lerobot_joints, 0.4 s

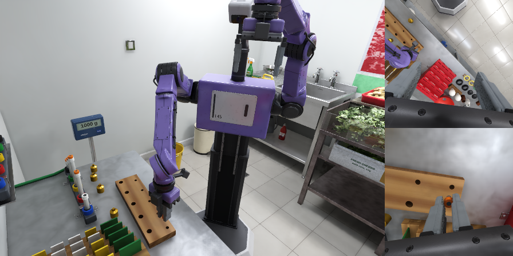R joints 123 -3 13 77 1 -55 54, 583 -146 90, 0 0 -100, 35 94 0, 16. L joints 159 -5 30 45 57 -151 90, 460 74 581, 0 0 -100, 0 100 0, 94. Torso joints 812. Base. Camera 1106 76 704, -87 -23 -44, -28 96 4
{"right_j1.pos": 123.3, "right_j2.pos": -2.8, "right_j3.pos": 13.4, "right_j4.pos": 76.9, "right_j5.pos": 1.3, "right_j6.pos": -55.4, "right_j7.pos": 54.1, "right_grip.pos": 17, "left_j1.pos": 159.1, "left_j2.pos": -5.4, "left_j3.pos": 29.7, "left_j4.pos": 44.9, "left_j5.pos": 56.7, "left_j6.pos": -151.4, "left_j7.pos": 90.1, "left_grip.pos": 100, "t1.pos": 812.1, "forward.pos": 0.0, "left.pos": 0.0, "turn_left.pos": 0.0}

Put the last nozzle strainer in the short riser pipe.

{"right_j1.pos": 128.8, "right_j2.pos": 7.4, "right_j3.pos": 10.3, "right_j4.pos": 78.1, "right_j5.pos": 0.3, "right_j6.pos": -61.5, "right_j7.pos": 47.9, "right_grip.pos": 14, "left_j1.pos": 158.9, "left_j2.pos": -5.5, "left_j3.pos": 29.7, "left_j4.pos": 44.6, "left_j5.pos": 57.0, "left_j6.pos": -151.8, "left_j7.pos": 90.4, "left_grip.pos": 100, "t1.pos": 811.6, "forward.pos": 0.0, "left.pos": 0.0, "turn_left.pos": 0.0}
